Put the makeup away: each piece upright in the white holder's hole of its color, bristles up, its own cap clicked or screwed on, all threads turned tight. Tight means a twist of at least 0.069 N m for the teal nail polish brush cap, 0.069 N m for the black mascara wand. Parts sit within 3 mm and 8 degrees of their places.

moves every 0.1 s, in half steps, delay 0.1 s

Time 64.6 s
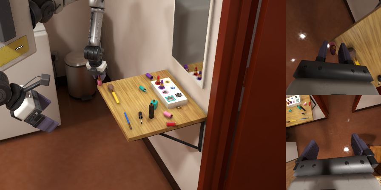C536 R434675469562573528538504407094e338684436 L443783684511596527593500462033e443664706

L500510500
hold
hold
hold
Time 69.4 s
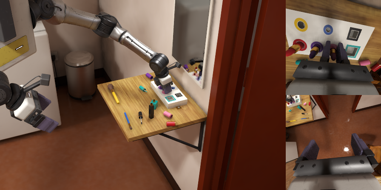C536 R434675469562573528538504407094e338684436 L532783656526596511539500408020e453704682

L500502500500500500510
hold
hold
hold
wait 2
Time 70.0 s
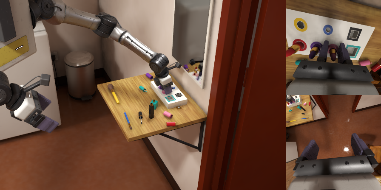C536 R434675469562573528538504407094e338684436 L532783656526596511539500408029e453704682

L497492501
L494478499
L488456496496490498500
L481430490490472497500
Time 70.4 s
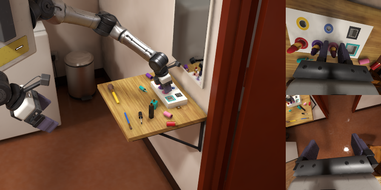C536 R434675469562573528538504407094e338684436 L531780656526596511539499408030e453703684

L471418487482450495500
L461422484474432493500
L454436480468422492500
L451448476465416493500
